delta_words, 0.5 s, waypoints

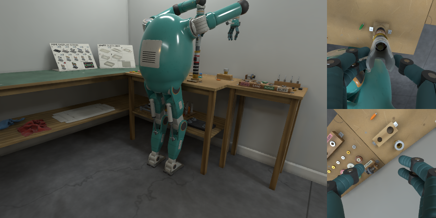R 599 -65 1767, 0 100 -1, -22 0 98, 56, tips 0 -37 145, 12 36 147, -12 36 147. L 278 -78 1623, 2 100 2, 82 -1 -57, 35, tips 0 26 145, 12 -26 147, -12 -26 147. Base. Camera 1074, 1 32 95, 100 -3 0

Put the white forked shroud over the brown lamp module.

R right 0 open 1t500500500i500500500m500500500 L down 36 tipaway 0 close 2t500500500m500500500
